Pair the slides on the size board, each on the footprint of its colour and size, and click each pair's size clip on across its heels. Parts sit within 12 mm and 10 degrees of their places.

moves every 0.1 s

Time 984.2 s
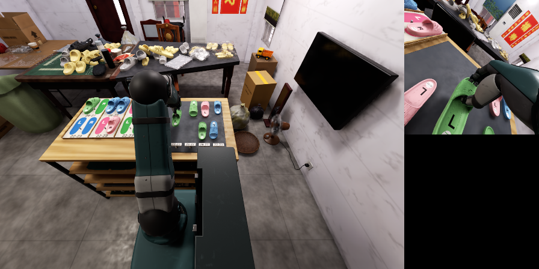C550 R459660430497600507498493600032t516523624i521570625m504570625e468554330 E410550

B556500499
B562500500
B566500500
B569500499
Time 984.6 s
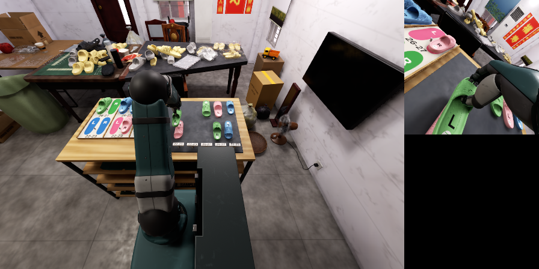C550 R459660430497600507498493600032t516523624i521570625m504570625e468554330 E410550

B569500499
B569500499
B567500500
B564500499
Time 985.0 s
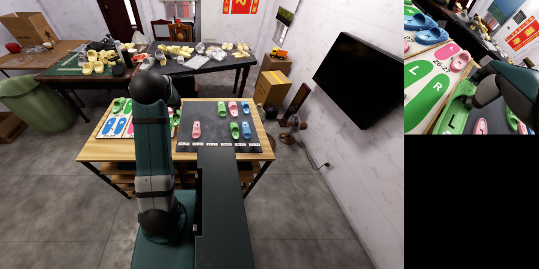C550 R459661430497600507498493600032t516523624i521570625m504570625e469554330 E410550

B559500499
B553500499
Rt500509498 B545500500
B537500500
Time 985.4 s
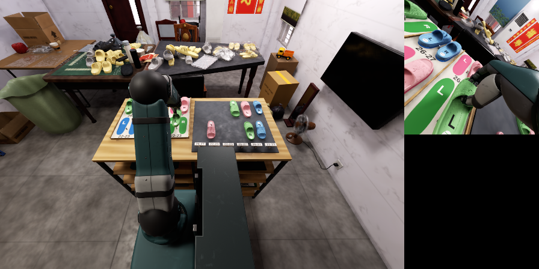C550 R459661430497600507498493600032t515523624i521570625m504570625e469554330 E410550

B528500500
B518500500
B508500500
hold
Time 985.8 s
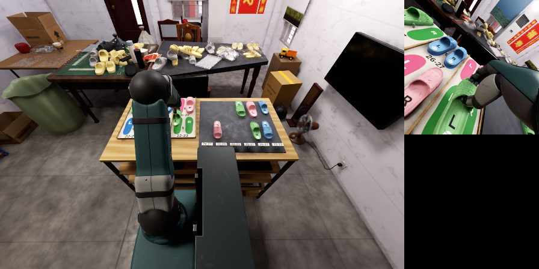C550 R459661430497600507498493600031t515524623i521570625m504570625e469554330 E410550

hold
hold
hold
R499503500
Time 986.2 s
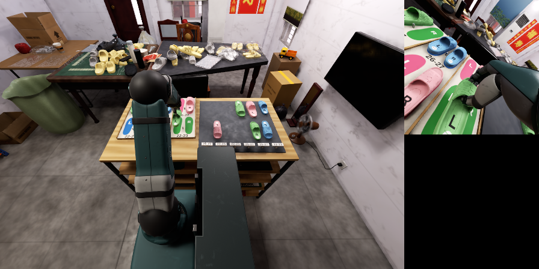C550 R459661430497600507498493600031t515524623i521570625m504570625e469554330 E410550

R498507499500499500500
R497513499
R497518499501499500500
R498521500
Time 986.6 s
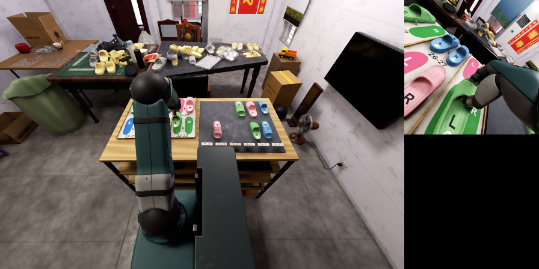C550 R458666430497600507497493600031t515524623i521570625m504570625e468556333 E410550

R499521500
R500520500
R500517500
R500512500
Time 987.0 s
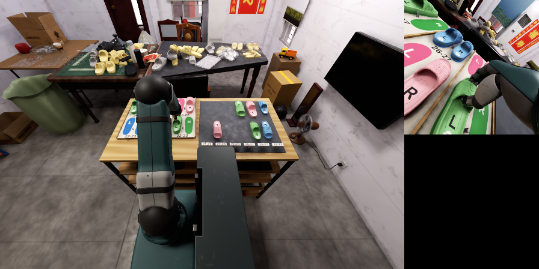C550 R458674430497600507497492600031t515524623i521570625m504570625e468560337 E410550

R500506499t500508499i500491498
R500502499
R500500500
hold
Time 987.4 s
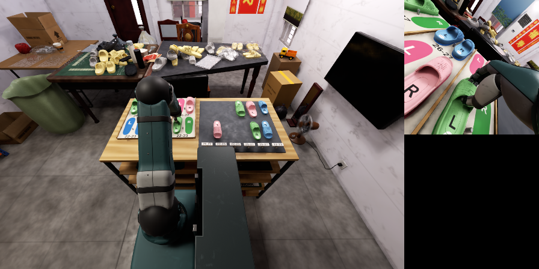C550 R458676430497600508497492600031t515523623i521570625m504570625e468561337 E410550

hold
Rt500506500i500494499m500497499
R500499500t500502500i500498500m500499500
Rt500499500i500501500m500501500
R500498500t500497500i500503500m500503500
